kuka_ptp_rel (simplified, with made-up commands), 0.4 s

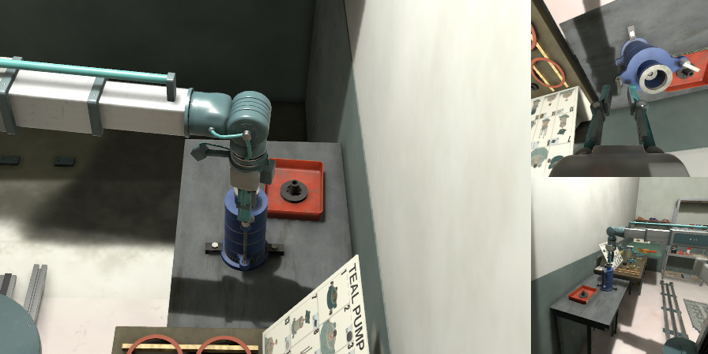R joints 5 89 125 125 0 -89 9, 758 -64 179, 0 0 -100, 25 97 0, 26. Torso joints 706. Base. Camera 745 -977 1252, 3 68 -73, 100 0 4

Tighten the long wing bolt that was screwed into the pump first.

PTP_REL {A1 0.11, A2 -0.06, A3 -0.1, A4 -0.1, A5 0.12, A6 0.12, A7 -0.45}
